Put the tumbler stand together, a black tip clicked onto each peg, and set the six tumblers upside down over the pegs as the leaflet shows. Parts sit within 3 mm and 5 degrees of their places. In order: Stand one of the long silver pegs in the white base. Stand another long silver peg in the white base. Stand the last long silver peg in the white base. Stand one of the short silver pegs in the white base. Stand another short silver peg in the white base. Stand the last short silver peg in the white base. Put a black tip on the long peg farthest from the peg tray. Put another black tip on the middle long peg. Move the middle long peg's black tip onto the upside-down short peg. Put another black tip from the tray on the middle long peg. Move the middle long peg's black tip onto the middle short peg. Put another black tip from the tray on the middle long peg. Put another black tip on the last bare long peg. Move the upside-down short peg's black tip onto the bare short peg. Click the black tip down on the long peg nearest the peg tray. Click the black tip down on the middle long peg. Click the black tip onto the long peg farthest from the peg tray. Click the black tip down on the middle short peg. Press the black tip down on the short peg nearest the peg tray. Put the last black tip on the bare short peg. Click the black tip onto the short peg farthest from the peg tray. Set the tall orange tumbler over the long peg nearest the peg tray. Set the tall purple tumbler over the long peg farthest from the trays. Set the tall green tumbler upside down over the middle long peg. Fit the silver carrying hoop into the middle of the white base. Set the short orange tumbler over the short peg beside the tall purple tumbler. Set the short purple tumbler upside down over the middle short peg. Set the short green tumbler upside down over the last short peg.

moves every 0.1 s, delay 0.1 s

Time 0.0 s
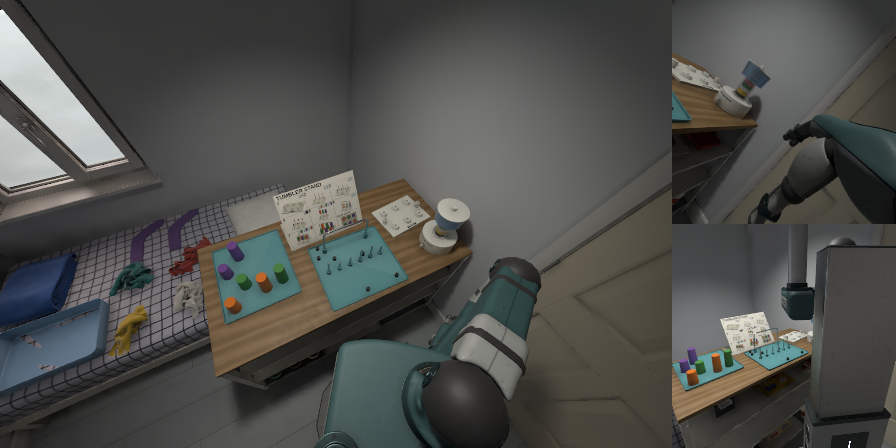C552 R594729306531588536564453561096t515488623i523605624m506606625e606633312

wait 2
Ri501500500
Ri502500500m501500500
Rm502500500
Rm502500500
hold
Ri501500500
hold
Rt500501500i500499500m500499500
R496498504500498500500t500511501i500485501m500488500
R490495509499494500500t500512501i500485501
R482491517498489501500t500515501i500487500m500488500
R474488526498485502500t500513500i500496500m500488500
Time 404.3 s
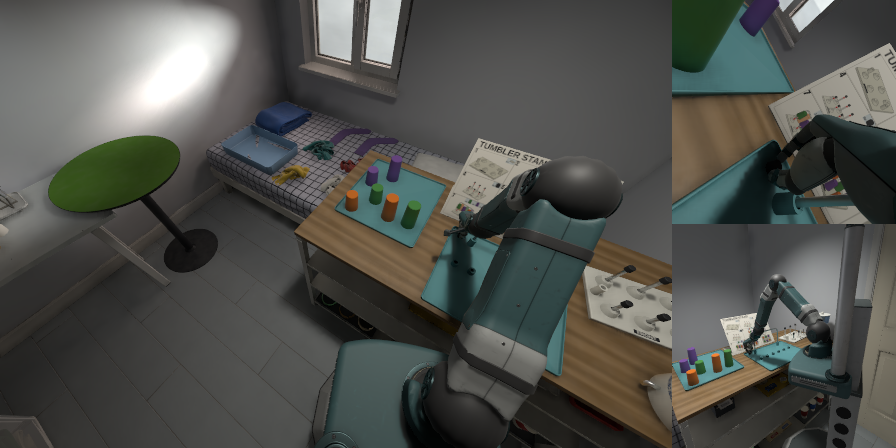C552 R616684380521598500524495597005t515533624i515563626m507544568e579559309

Rt500496500i500505500
Rt500494500i500505500m500500502
hold
Ri500501500m500499503
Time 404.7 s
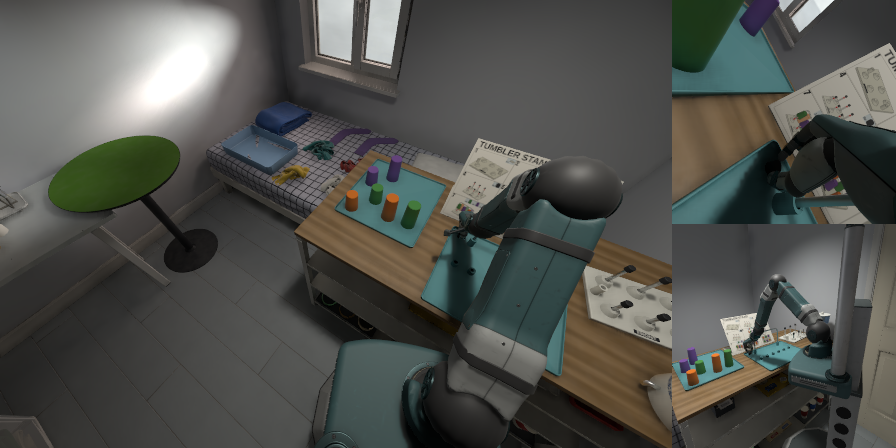C552 R616683380521598500524495597013t515528624i515568626m507544569e579559309

Rm500499503
Rm499500502
Rm499500502
Rm500501502
Ri500499499
Rm500501501
R500501500
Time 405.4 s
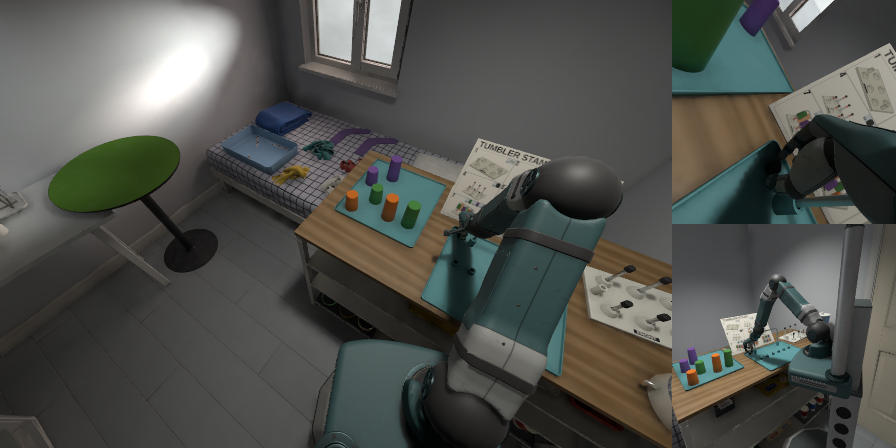C552 R616683380521598500524495597014t515526624i516567625m507543574e579559309

R501504501
R501505501
R501504501
hold
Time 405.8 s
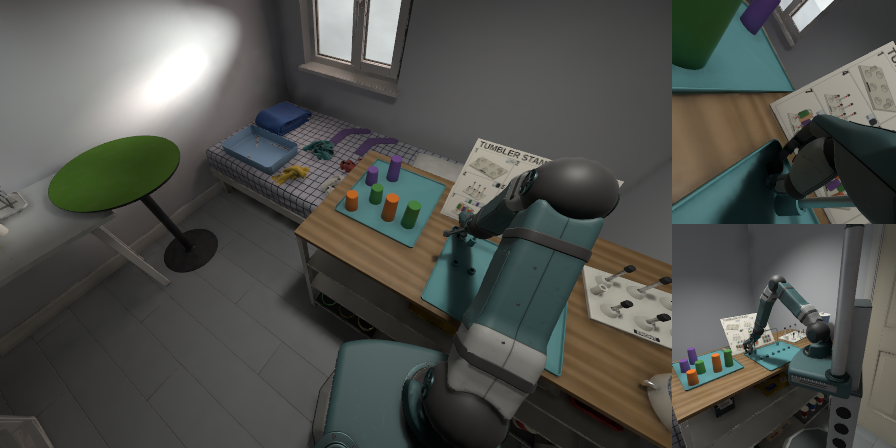C552 R617685380521598500524495597014t515526624i516567625m506544574e579560310

R500501500
hold
Rt501500500
hold
Rt501505500i500497500
hold
Ri500497500
Rt500505500i499497500
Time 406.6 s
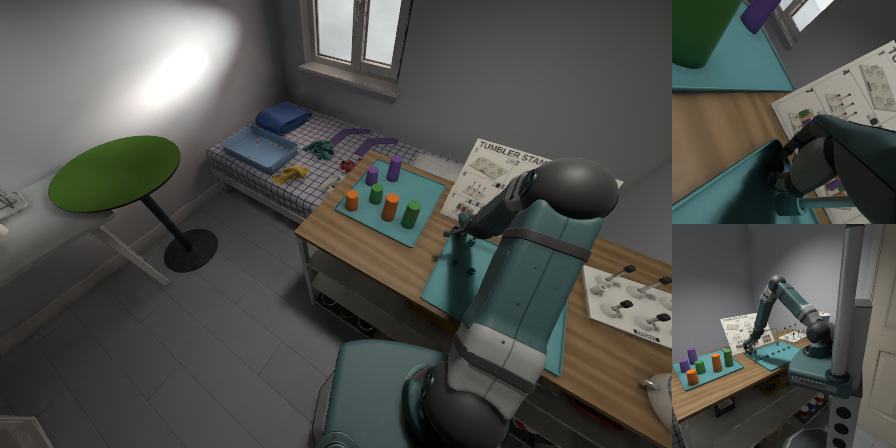C552 R617685380521598500524495597010t515530624i516565625m506544574e580560310

Rt500505500i500497500
Ri500496500
Rt500501500i500499500
Rt501505499i501496499m500500499
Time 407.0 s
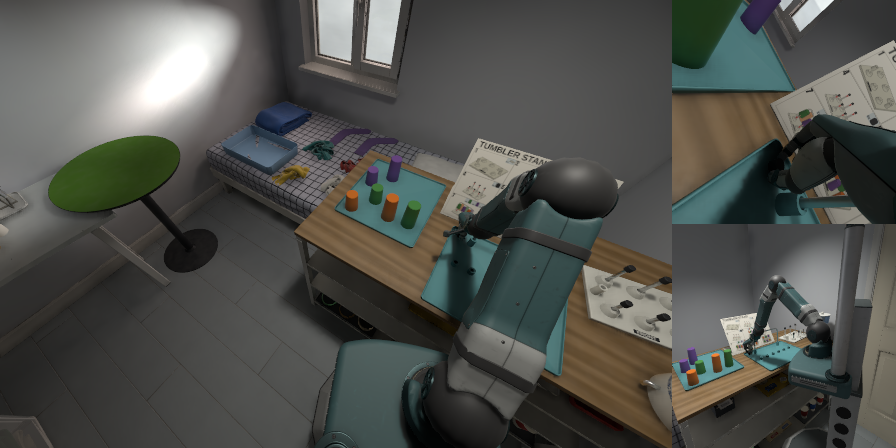C552 R617685380521598500524495597006t515532625i515563625m506544574e580560310

Rt501509497i501492497m500500497
hold
R500495500t502510497i501492498m500500497
R499485501m500500497
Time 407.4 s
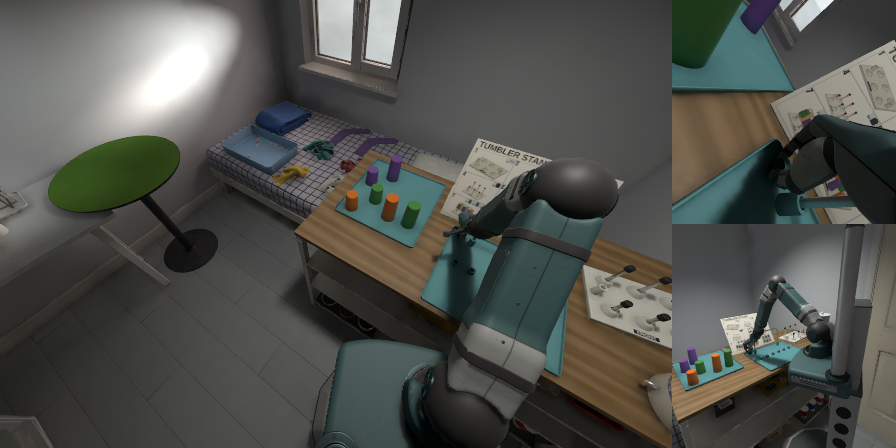C552 R617685380521598500524495597004t515534624i515562625m506544572e580560310

R498472501500499500500t501506498i501495499m500500497
R497460500t500504499i500497499m500500497
R496453492500500500500m500500497
R495452482500501500500i500496499
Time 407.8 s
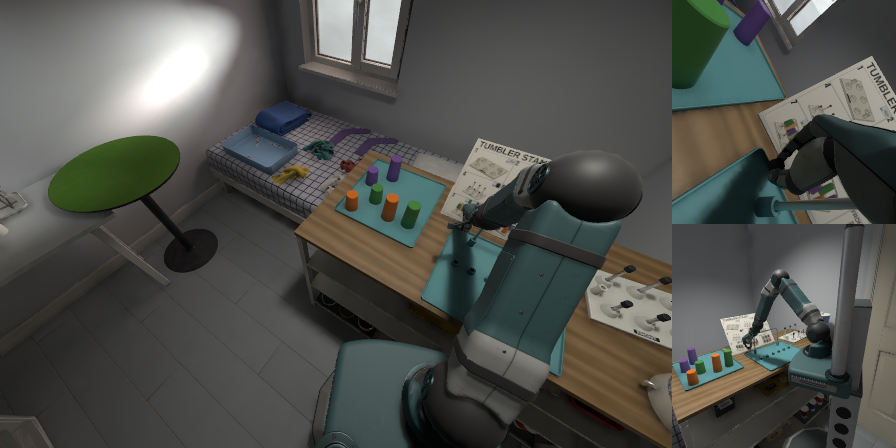C552 R616672380522598500523495597005t515534624i516563625m506544568e576553305

R495454471500502500500
R497459463500503500500t501505499i501495499
R501465457499505500500t501506498i501494498
R507471454499507501500t501507498i501493498m500500499
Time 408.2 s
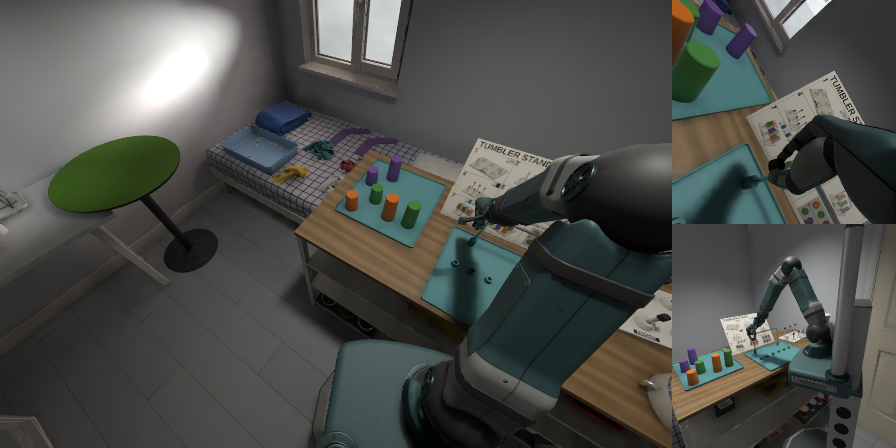C552 R614653367522598500526494596005t515533624i515562625m506544566e569540289

R517478453499509500500t501508498i501492498m500501498
R527485454499511500500t501509498i501492498m500501497
R537493458499512500500
R544500462499513500500
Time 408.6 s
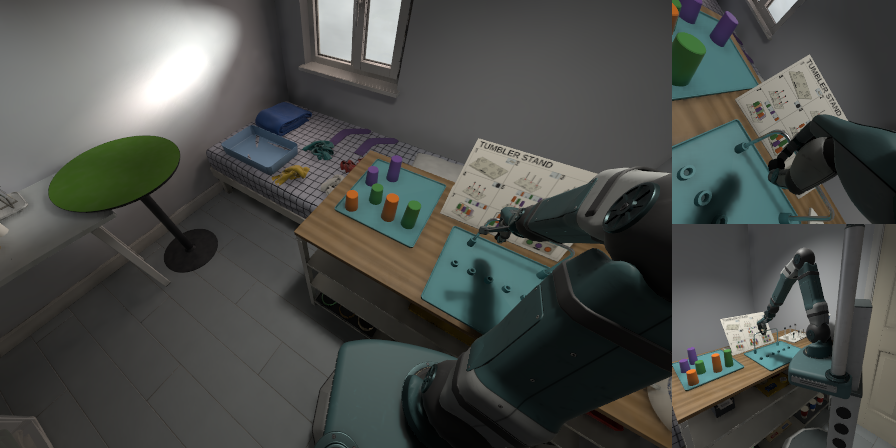C552 R621645349521598497539494592005t515534624i516562625m506545564e564533273

R549505466499513500500m500500499
R552508470499513500500
R554510473500512500500
R554512474500512499500
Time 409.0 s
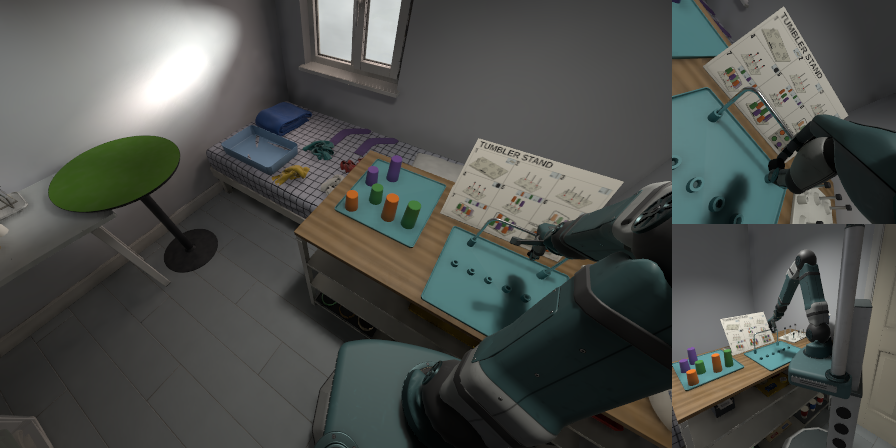C552 R641647336520598492556495583005t515534624i515562625m506545563e569534271

R555512475500511499500
R555512476500510499500
R555511476500510499500
R555510476500509499500
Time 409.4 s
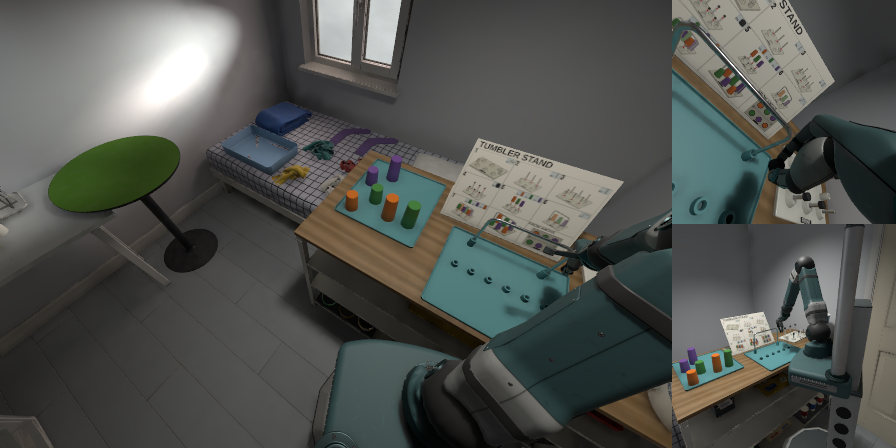C552 R663651326519598489568495573005t515534624i515562625m506545563e581539274

R554508475500509500500
R553506474500509500500
R553503473500508499500
R553501473500508499500
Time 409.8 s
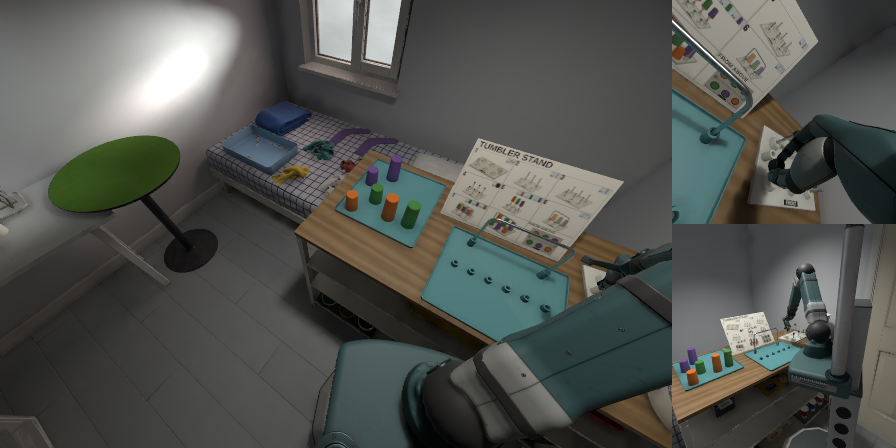C552 R687654315517598487578495562005t515534624i515562625m506545563e596547274

R553501473500508499500
R553503474500507499500
R553506476500506499500
R554509478500506499500
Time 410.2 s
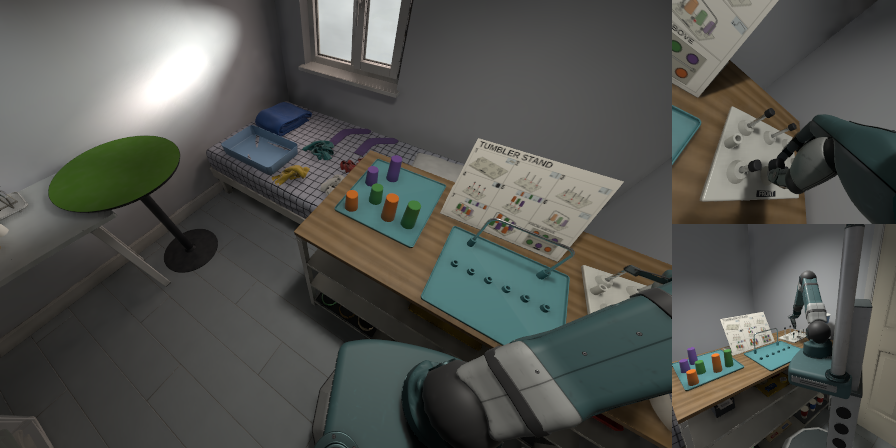C552 R707655306515598485584495555005t515534624i515562625m506545563e605554272

R553512480500505499500
R553514481500505499500
R552516481500505499500
R550517482500504499500
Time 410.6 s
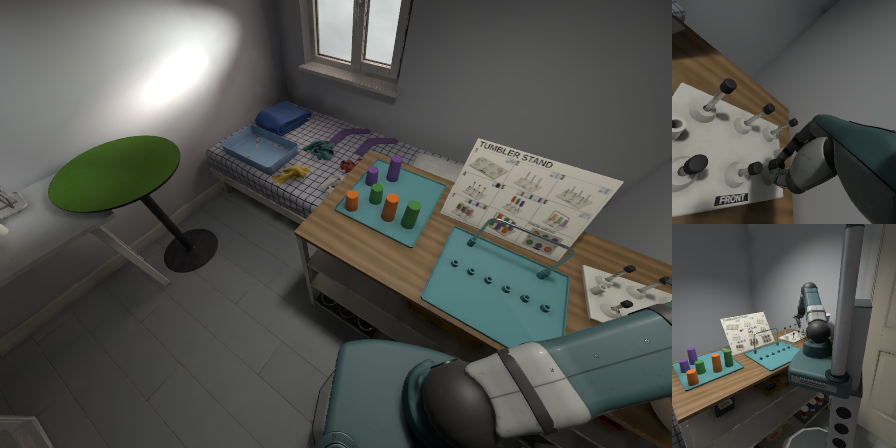C552 R729660298514598484588496548005t515534624i515562625m506545563e618570270

R541515485500503499500
R529511489500502499500
R518507493
R510504497500501499500
